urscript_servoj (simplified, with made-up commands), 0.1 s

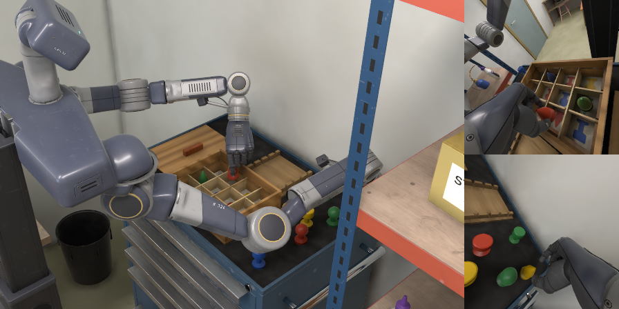R joints 37 70 -52 40 72 -66 -40, 687 -340 74, 1 1 -100, 87 50 2, 18, tips 15 24 125, 15 70 125, 6 44 74, -10 40 66, -21 39 60. L joints 2 75 -65 43 98 -96 -90, 516 -31 86, 1 2 -100, 64 76 2, 14, tips 15 -27 125, 15 -67 126, 6 -45 64, -10 -41 58, -22 -41 52. Torso joints 686. Base. Camera -350 -1043 1090, 53 62 -58, 76 -65 0
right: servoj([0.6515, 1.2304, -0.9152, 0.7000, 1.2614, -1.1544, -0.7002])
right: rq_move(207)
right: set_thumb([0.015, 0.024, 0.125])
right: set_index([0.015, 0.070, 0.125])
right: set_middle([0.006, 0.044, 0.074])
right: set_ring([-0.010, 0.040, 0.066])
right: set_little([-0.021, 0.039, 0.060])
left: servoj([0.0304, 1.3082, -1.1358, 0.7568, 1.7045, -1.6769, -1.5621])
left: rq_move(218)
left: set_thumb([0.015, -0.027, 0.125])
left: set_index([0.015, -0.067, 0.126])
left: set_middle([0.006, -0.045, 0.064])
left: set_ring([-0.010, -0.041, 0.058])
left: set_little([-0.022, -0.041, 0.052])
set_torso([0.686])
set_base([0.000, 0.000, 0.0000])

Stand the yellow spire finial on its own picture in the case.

right: servoj([0.6525, 1.2289, -0.9165, 0.7095, 1.2586, -1.1559, -0.6918])
right: set_ring([-0.010, 0.040, 0.065])
left: servoj([0.0353, 1.3060, -1.1356, 0.7595, 1.7032, -1.6781, -1.5646])
left: rq_move(255)
left: set_thumb([0.016, -0.037, 0.123])
left: set_index([0.016, -0.058, 0.124])
left: set_little([-0.021, -0.041, 0.052])
set_base([0.000, 0.000, -0.0001])
